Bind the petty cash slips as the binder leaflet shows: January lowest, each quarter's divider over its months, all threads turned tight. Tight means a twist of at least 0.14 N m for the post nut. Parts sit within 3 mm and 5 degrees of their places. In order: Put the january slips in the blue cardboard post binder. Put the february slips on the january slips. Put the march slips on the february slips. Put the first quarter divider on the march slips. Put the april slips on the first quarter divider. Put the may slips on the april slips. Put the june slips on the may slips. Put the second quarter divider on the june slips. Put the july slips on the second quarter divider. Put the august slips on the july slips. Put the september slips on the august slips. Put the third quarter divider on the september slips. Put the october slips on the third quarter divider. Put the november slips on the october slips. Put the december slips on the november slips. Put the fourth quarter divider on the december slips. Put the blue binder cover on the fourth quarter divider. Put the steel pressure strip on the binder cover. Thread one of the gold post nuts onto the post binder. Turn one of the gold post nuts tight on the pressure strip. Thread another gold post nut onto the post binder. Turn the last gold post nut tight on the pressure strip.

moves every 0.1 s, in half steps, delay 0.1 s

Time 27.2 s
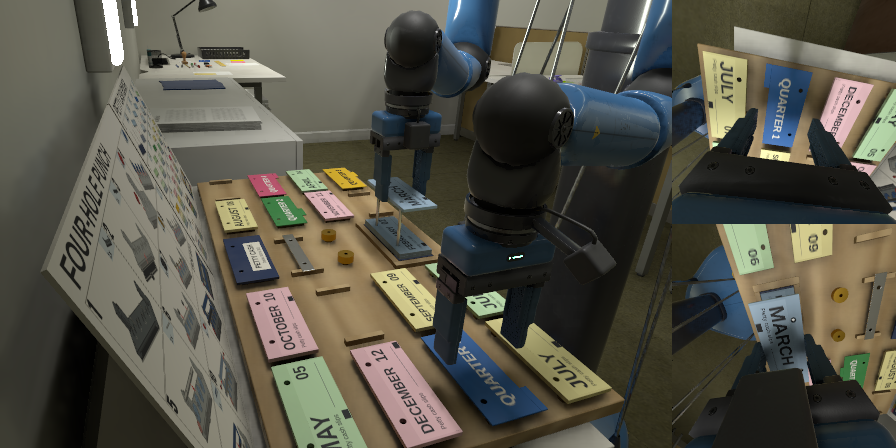C524 R525569430500600500406500467055e562525499 L536579351501600500406501467071e599525399

R500508500
R500502500
hold
hold
R500510500 L500512500
R500524500 L500526500
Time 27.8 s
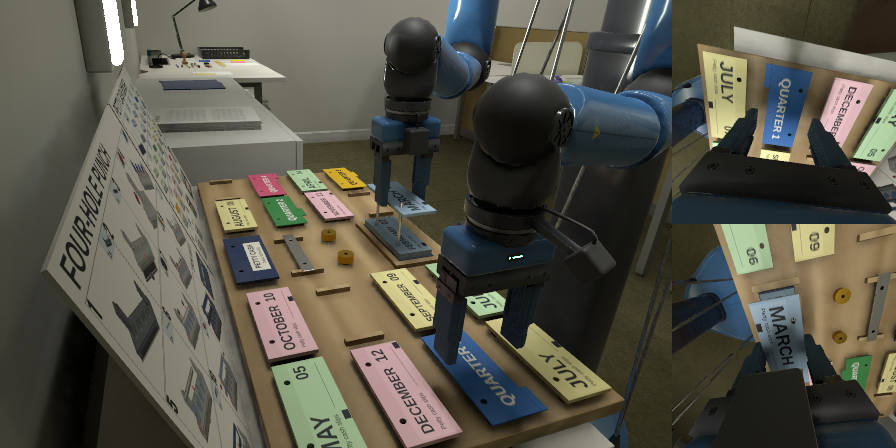C524 R525570430500600500406500467055e562525499 L536579351500600500406500467071e599525399

R500542500 L500532500
R500552500 L501532502
R500546500 L501524502
R500532500 L500516500
R501520502
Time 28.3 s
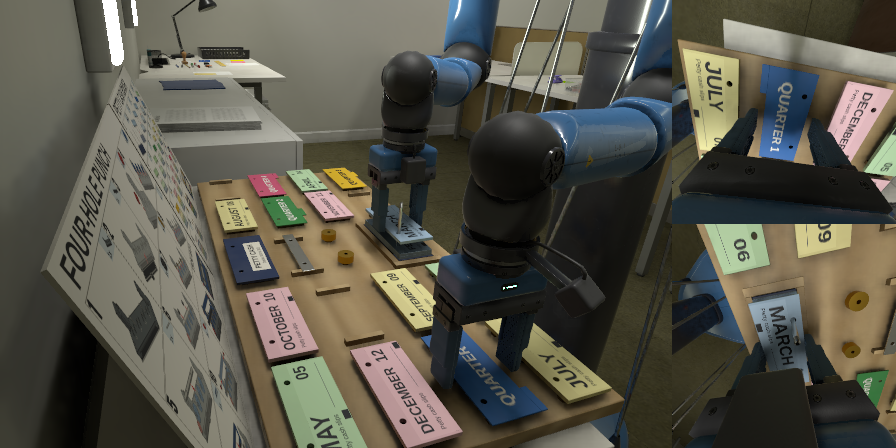C524 R525582430500600500406500467055e563525500 L536587351501600500406501467071e599525399

R501510502
R500504500
hold
hold
R500500500500500500516 L500500500500500500478
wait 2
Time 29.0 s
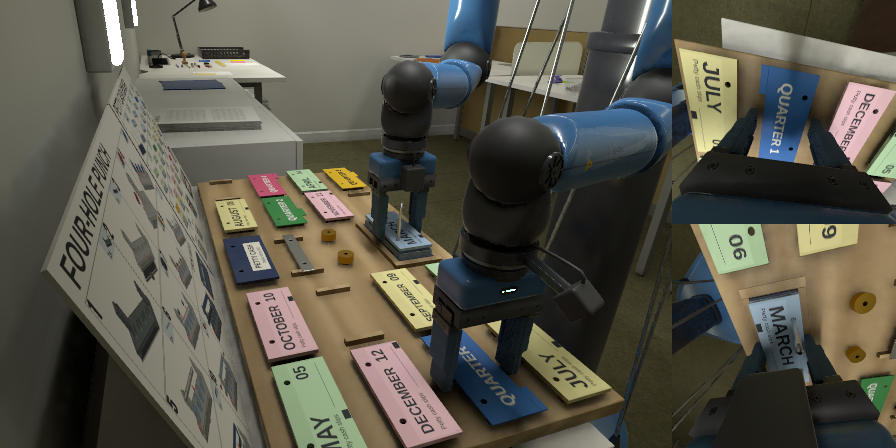C524 R525584430500600500406500467055e563525500 L536588351501600500406501467071e599525399

hold
hold
hold
R500496500 L500496500
R500480500 L500484500
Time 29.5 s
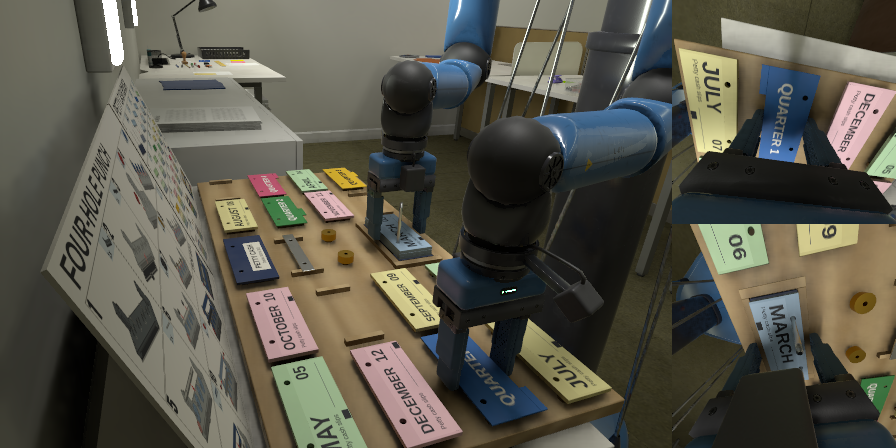C524 R525584430500600500406500467071e563525500 L536588351501600500406501467055e599525399

R500462500 L500468503498500501493
R501436502 L498442517500500500504
R498416507 L495420532
R481426531 L492424555
R465450556 L490440577
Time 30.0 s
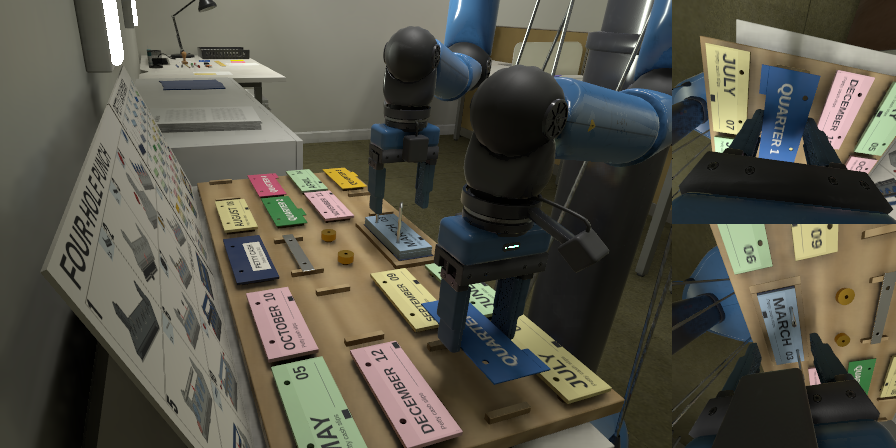C524 R525573430500600500406500467071e563525500 L536578353500600500406500467055e600525400

R453478573 L485458591
R448498582500500500500 L483470598
R449510584 L483482601
R448516582 L484490602
R448522582 L484496602
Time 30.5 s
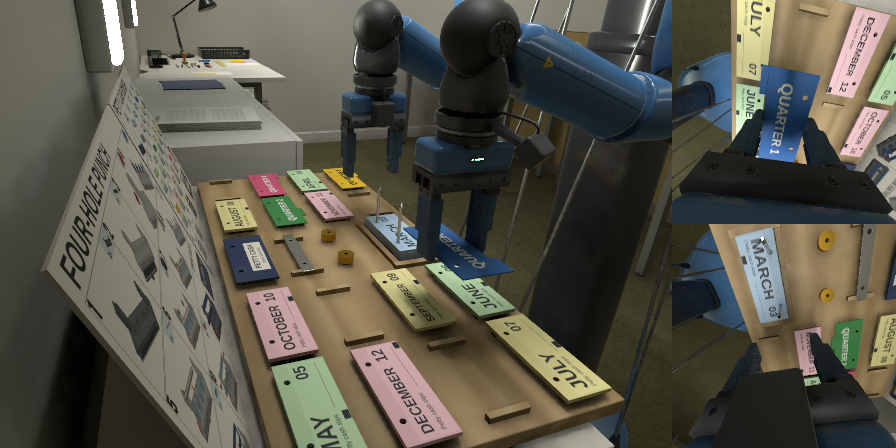C524 R513565450501600499406500467071e568525505 L532564379500600499406500467055e606524402

R448524582 L484498602
R448526582 L484500602
R448526582 L484502602
R448526582 L482502603
R448526582 L483502601
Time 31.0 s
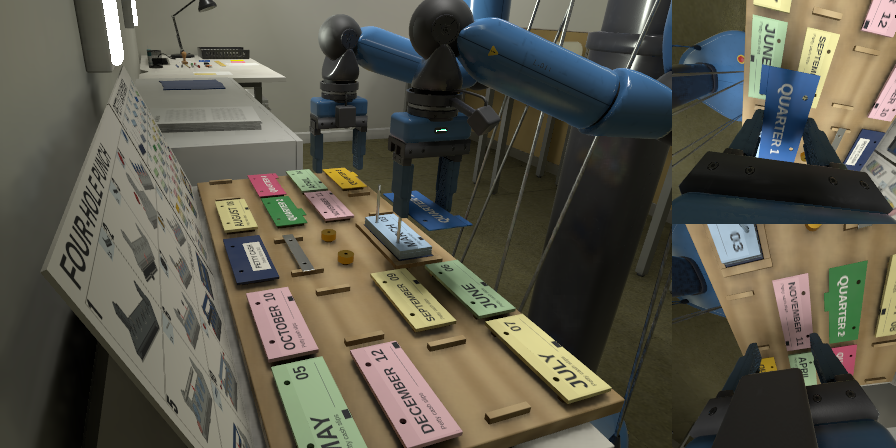C524 R500570471501600499406501467071e571524504 L529564404500600499406500467055e605525399

R448526582 L486504585
R450524578 L488506568
R458520566 L492506547
R467516552 L496504531
R479512535 L498502517
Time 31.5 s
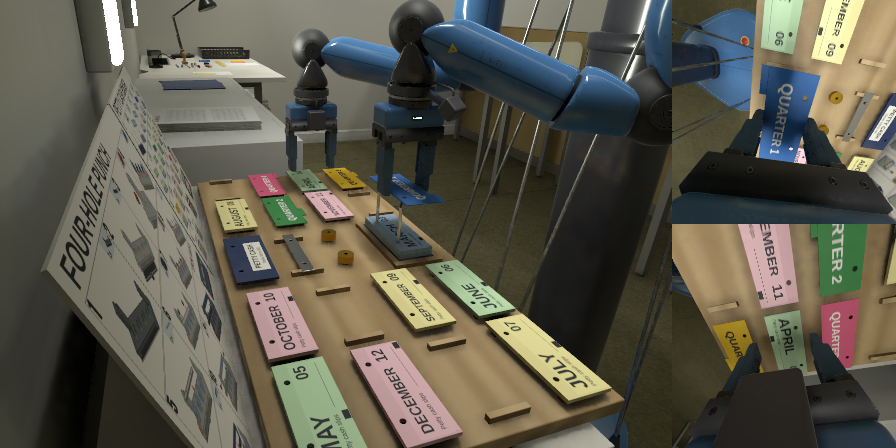C524 R486578494501600499406501467071e565525501 L525565428500600499406500467055e598525400

R488506520 L499500508
R495502509
hold
hold
L498504501
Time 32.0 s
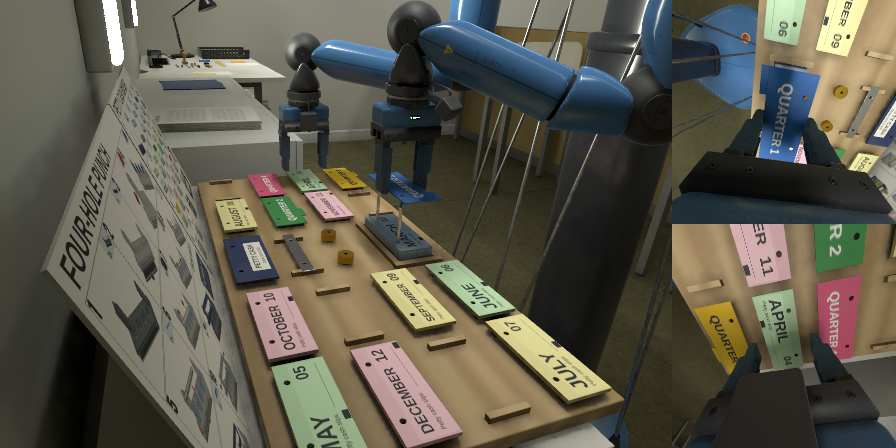C524 R483579500500600500406500467071e562525501 L525565430500600500406500467055e597525401

L498510501
L500516500
L502518499
L502516499
L500514500
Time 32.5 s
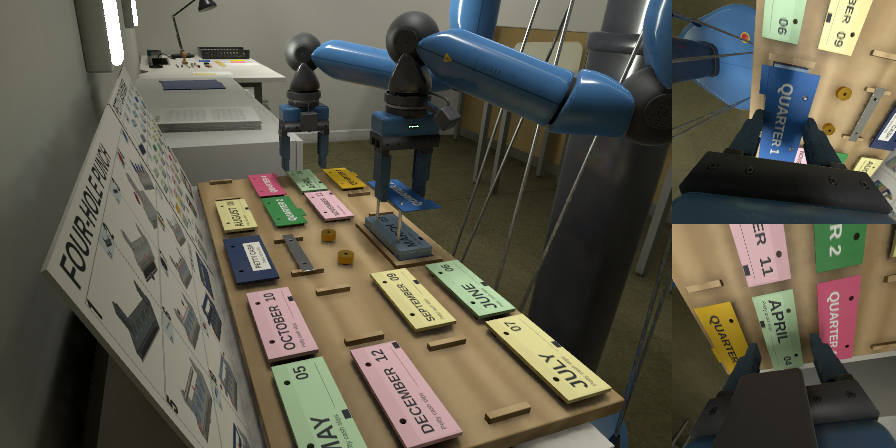C524 R483579500500600500406500467071e562525501 L525568430501600500406501467055e597525401

hold
L500502500
hold
hold
R504512499 L501510502
R507524499 L501522502
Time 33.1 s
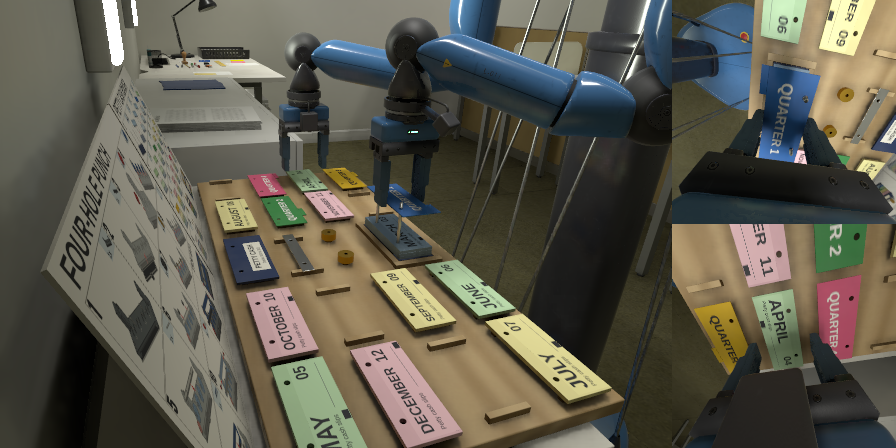C524 R483579500500600500406500467071e562525501 L525570430500600500406500467055e597525400

R506530498 L500536500
R504532499 L500546500
R500524500 L502542499
R500514500 L502530499
R500506500 L500518500
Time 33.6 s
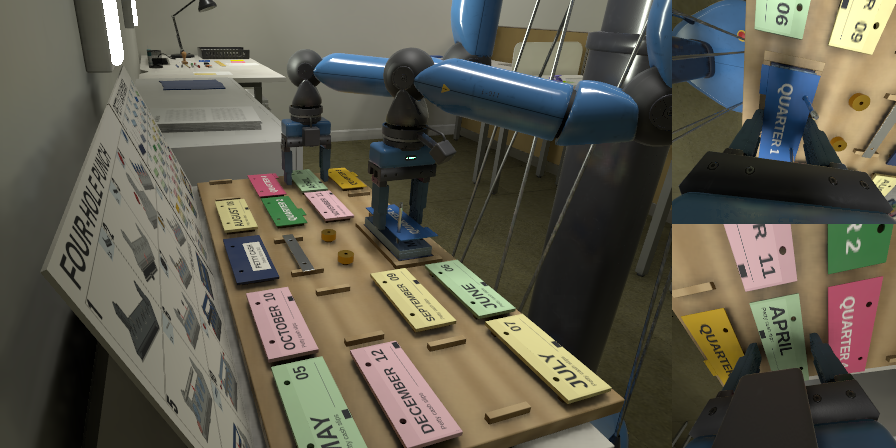C524 R484587499501600500406501467071e564525501 L525581430501600500406501467055e598525400

L500510500
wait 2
L500500500
hold
R500500500498500501478 L500500500500500500516
hold
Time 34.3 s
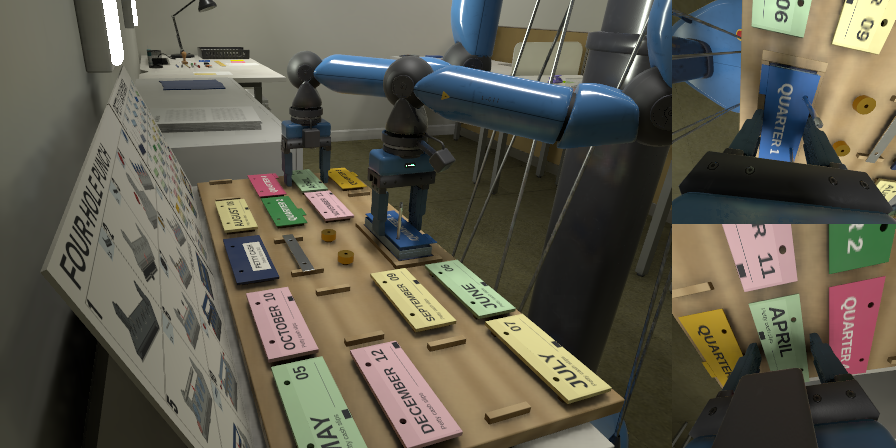C524 R484588499500600500406500467071e564525501 L525583430500600500406500467055e599525400

hold
hold
hold
hold
R500496500 L500496500
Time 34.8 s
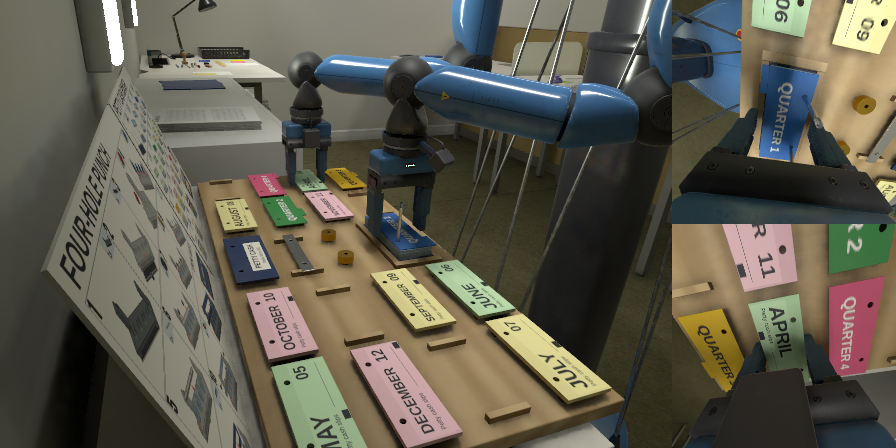C524 R484588499500600499406500467055e564525501 L525583430500600500406500467071e599525400

R500484500500500500493 L500482500
R503468498500500500504 L500462500
R510442487 L500432497
R516420472 L497414487
R531424452 L486430457
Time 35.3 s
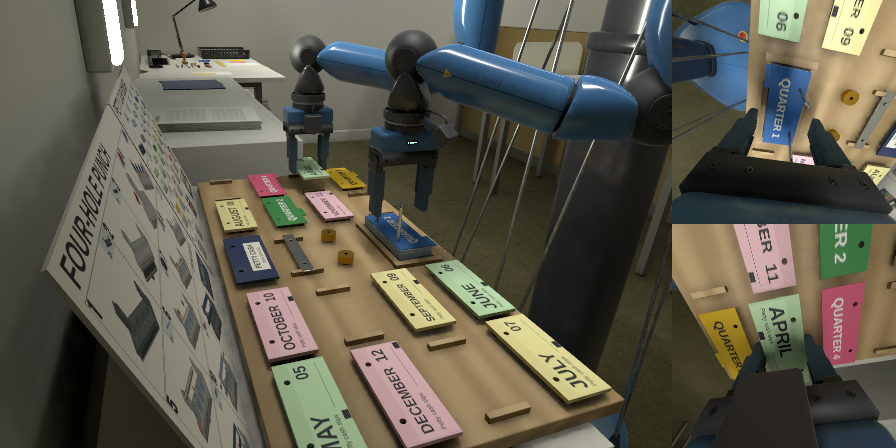C524 R485578497499600500406499467055e565525501 L525572430500600500406500467071e598525400

R542442434 L477458426
R547460421 L472486407
R551472416 L470502401
R554482414 L472510400498500501500
R556488412 L472514400
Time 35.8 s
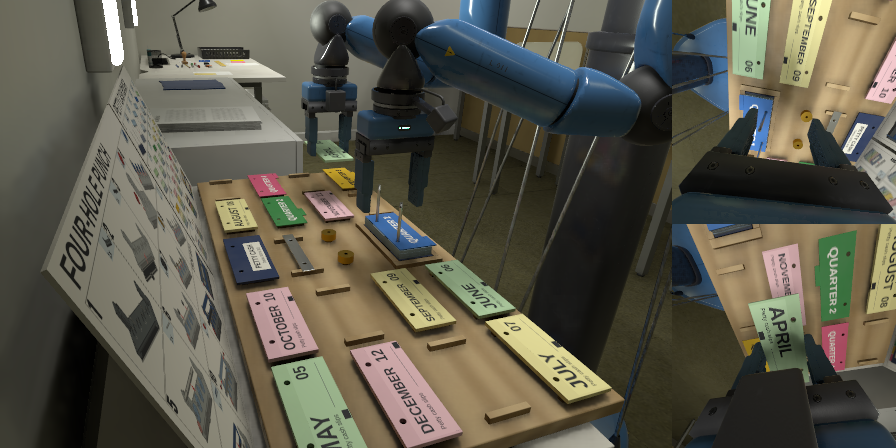C524 R497565477499600500406499467055e570524503 L517565408500600501406501467071e595525400

R557494414 L471518403
R556500412 L471520403
R556502412500500497500 L470520401
R554500411 L470520401
R554500411 L470520401
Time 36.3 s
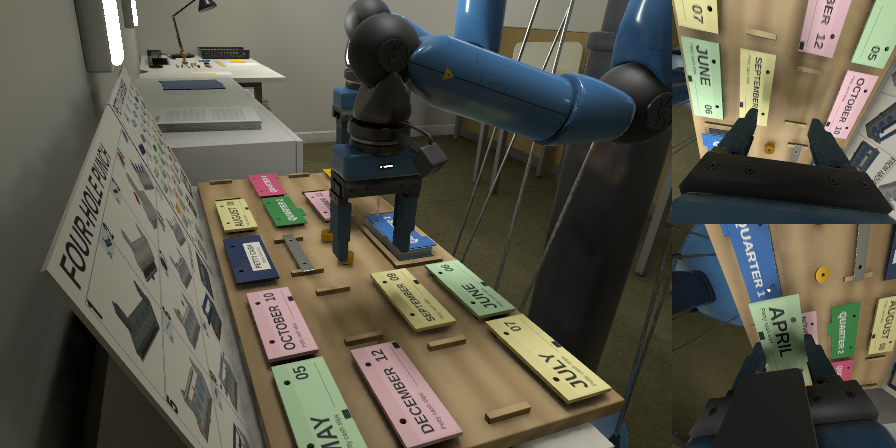C524 R511564453499600501406500467055e569524506 L509570381500600501406500467071e587524397

R554502414 L470520401
R547504427 L470520401
R538504442 L472520400
R526504459 L470520401
R517504474 L471518406
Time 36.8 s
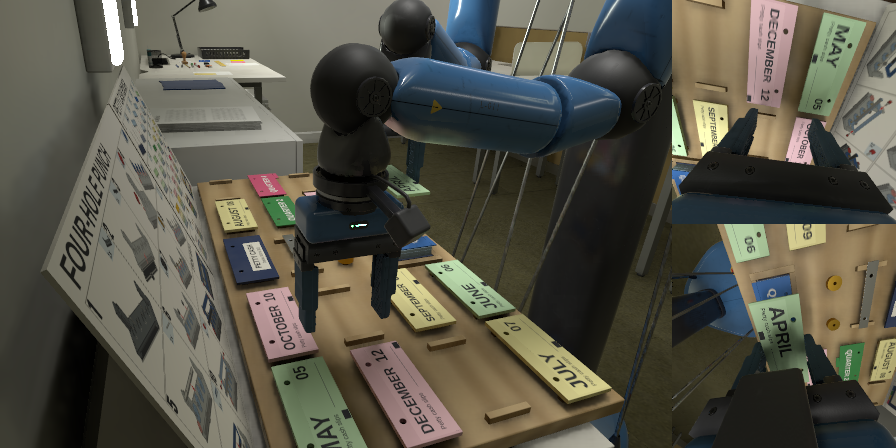C524 R523564433500600500406500467055e563525500 L500576354500600501406500467071e574521389

R509502485 L475516420
R505502493 L481512438
R503500498 L489506460
L494504477
L497502490
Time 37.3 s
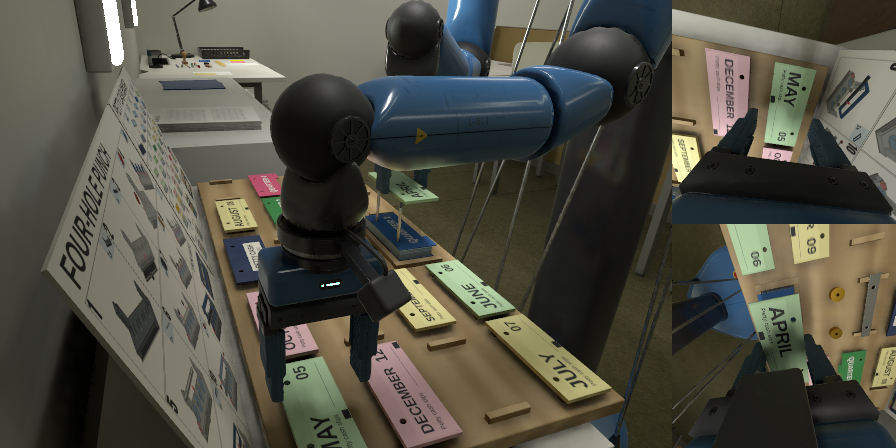C524 R525565430500600500406500467055e562525498 L495579337500600500406500467071e564515378

hold
hold
R498504501
R498510501
R500516500
R500518500
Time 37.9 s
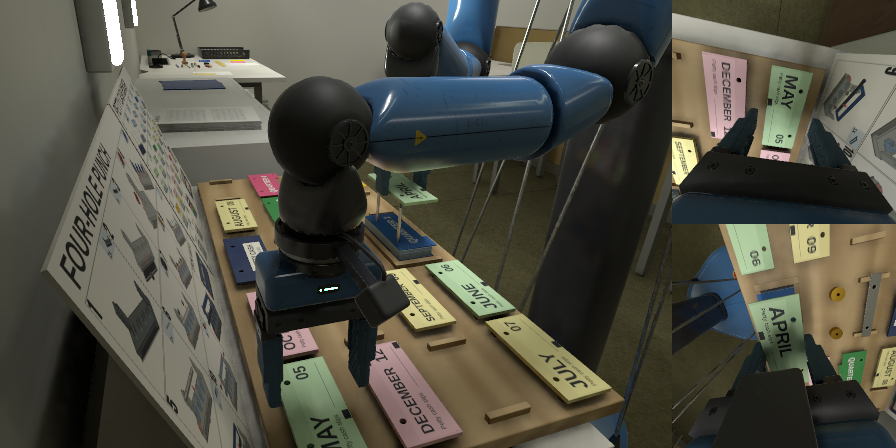C524 R525566430500600500406500467055e562525499 L494579336500600500406500467071e563514377

R500516500
R500514500
hold
R500502500
hold
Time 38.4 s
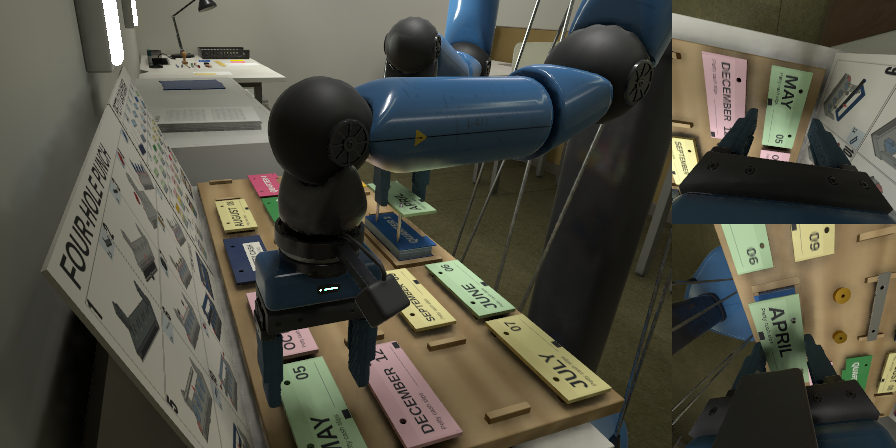C524 R525570430500600500406500467055e562525499 L494579336500600500406500467071e563514377

hold
R500510500 L500512500
R500522500 L500524500
R500536500 L501530502
R502544499 L500530500
R501540502 L500524500
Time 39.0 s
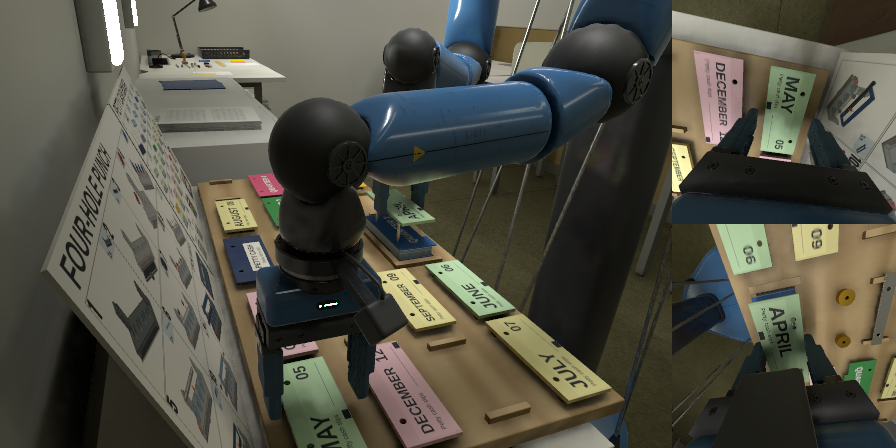C524 R525575430500600500406500467055e563525500 L495584336500600500406500467071e562514377

R501528502 L500514500
R500516500 L500506500
R500510500
hold
hold
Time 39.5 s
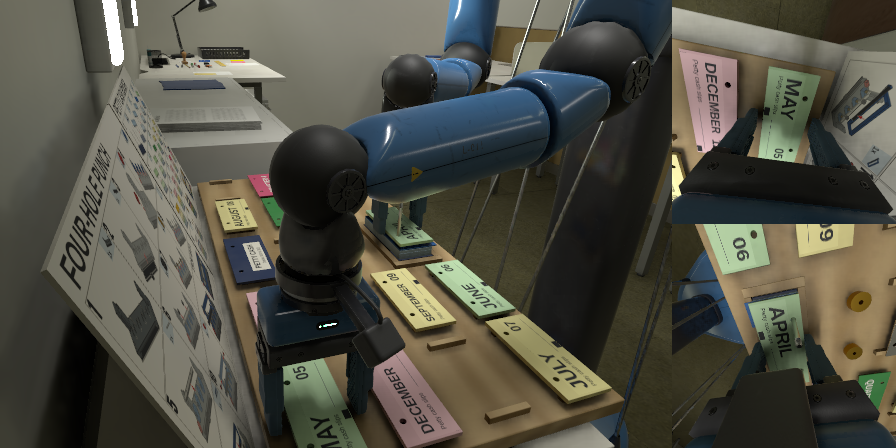C524 R525582430500600500406500467055e563525500 L495588336500600500406500467071e562513377

hold
R500500500500500500524 L500500500500498500478
hold
hold
hold
hold
